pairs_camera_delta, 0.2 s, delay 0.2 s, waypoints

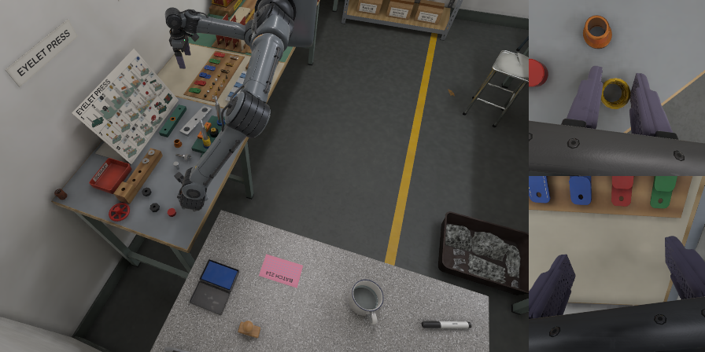R -388 -571 1595, 4 56 83, -12 82 -55, 94. L -271 84 1246, -20 5 98, 91 -36 21, 31. Base. Camera 1919, -4 -56 -83

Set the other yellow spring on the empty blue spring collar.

R: position x=+0 y=+0 z=+0 | L: position x=+6 y=-67 z=-18 rotation rx=+0.4 ry=-0.2 rz=+0.2 grip=-9 | base forward=+0 left=+0 turn_left=+0.0
